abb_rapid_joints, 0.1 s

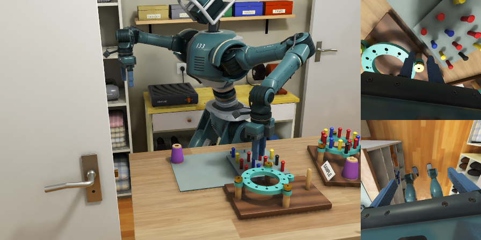R joints 102 27 -87 98 -78 97 -107, 437 -73 240, 0 0 -100, 0 -100 0, 110. L joints 53 122 -79 101 -74 67 -89, 185 626 116, 0 0 -100, -92 -40 0, 28. Torso joints 412. Base. Camera 858 1546 673, -36 -86 -36, -92 40 -3
T_ROB_R: MoveAbsJ [102.2,26.7,-87.0,98.2,-77.9,96.7,-107.5], vmax, fine, tool0;
T_ROB_R: g_MoveTo 110.0;
T_ROB_L: MoveAbsJ [53.0,121.7,-78.5,100.7,-74.4,66.7,-88.5], vmax, fine, tool0;
T_ROB_L: g_MoveTo 28.0;
Set_torso [412.2];
Set_base [0.0,0.0,0.0];

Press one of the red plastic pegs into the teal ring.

T_ROB_L: MoveAbsJ [50.9,120.8,-77.6,104.8,-75.8,64.3,-74.0], vmax, fine, tool0;
T_ROB_L: g_MoveTo 25.6;
